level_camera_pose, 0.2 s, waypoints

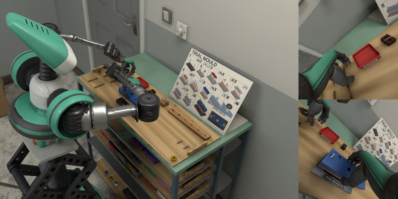R -88 1021 1379, 5 100 -4, 78 -1 62, 57, tips 16 10 124, 21 82 125, 4 82 126, -12 82 121, -27 77 109. L -125 1053 1625, 0 100 0, -80 0 -60, 38, tips 15 -20 125, 24 -73 125, 6 -73 125, -10 -40 66, -22 -39 59. Base. Camera 1121, 0 61 79, 100 0 0
R478755595505600496578499562057t500500500i500500500m500500500r500500500l500500500 L469763656500600500420500440038t500500500i500500500m500500500r500500500l500500500 B500500500

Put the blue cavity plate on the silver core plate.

R478754595505600496578499562065t500494500i500506500m500506500r500506500l500507500 Li500500499m499500500l500500499
